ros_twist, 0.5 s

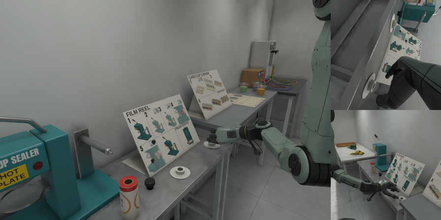R 501 -265 822, 74 -51 -44, 56 83 0, 38, tips 20 16 149, 19 95 150, 8 52 90, -14 48 80. Base. Camera 49 597 1297, 66 -69 -32, -73 -69 -1

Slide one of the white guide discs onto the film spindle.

twist: {linear: {x: 0.045, y: -0.030, z: -0.071}, angular: {x: 0.01, y: -0.01, z: 0.02}}
gripper: {position: 0.031}
thumb: {thumb_x: -0.001, thumb_y: 0.009, thumb_z: 0.000}
index: {index_x: 0.001, index_y: -0.010, index_z: 0.000}
middle: {middle_x: -0.001, middle_y: 0.000, middle_z: -0.002}
ring: {ring_x: 0.000, ring_y: 0.000, ring_z: 0.000}
cmd_vel: {linear: {x: 0.000, y: 0.000}, angular: {z: 0.000}}
